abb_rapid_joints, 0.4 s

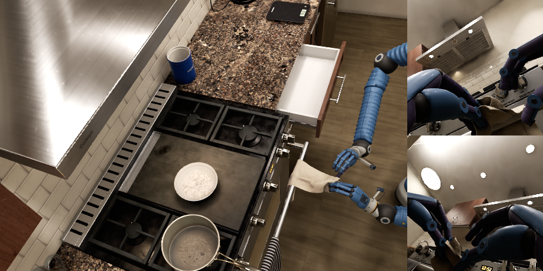R joints 30 38 -61 90 -111 -50 152, 773 -128 762, 91 40 -11, 10 4 99, 38, tips 15 16 145, 23 69 142, 6 69 142, -11 69 137. L joints 36 19 -53 74 18 30 34, 826 -86 763, 52 -82 -25, -31 9 -95, 0, tips 8 -36 143, 16 -45 143, 5 -49 145, -11 -42 138. Torso joints 367. Camera 1418 565 2310, -9 -61 -79, -92 36 -17
T_ROB_R: MoveAbsJ [30.2,37.8,-61.4,90.2,-111.0,-50.0,151.6], vmax, fine, tool0;
T_ROB_R: g_MoveTo 37.6;
T_ROB_R: Set_thumb [14.7,16.4,144.7];
T_ROB_R: Set_index [23.0,68.6,142.0];
T_ROB_R: Set_middle [6.2,69.4,141.9];
T_ROB_R: Set_ring [-10.9,68.8,137.3];
T_ROB_L: MoveAbsJ [35.8,19.1,-52.9,73.9,18.2,29.8,33.7], vmax, fine, tool0;
T_ROB_L: g_MoveTo 0.0;
T_ROB_L: Set_thumb [8.4,-36.0,143.0];
T_ROB_L: Set_index [15.9,-44.7,142.6];
T_ROB_L: Set_middle [4.7,-49.4,145.1];
T_ROB_L: Set_ring [-10.6,-42.0,137.7];
Set_torso [366.6];

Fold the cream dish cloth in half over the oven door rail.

T_ROB_R: MoveAbsJ [32.6,36.1,-64.0,85.4,-116.0,-53.9,158.4], vmax, fine, tool0;
T_ROB_R: g_MoveTo 33.6;
T_ROB_R: Set_thumb [14.7,21.1,144.7];
T_ROB_R: Set_index [22.6,65.5,142.1];
T_ROB_R: Set_middle [6.2,67.0,142.0];
T_ROB_R: Set_ring [-10.9,64.9,137.3];
T_ROB_L: MoveAbsJ [35.8,19.1,-52.9,74.0,18.2,29.9,33.7], vmax, fine, tool0;
T_ROB_L: Set_thumb [17.0,-66.2,137.9];
T_ROB_L: Set_index [18.4,-27.6,134.0];
T_ROB_L: Set_middle [5.5,-36.3,137.7];
T_ROB_L: Set_ring [-10.6,-42.6,137.6];
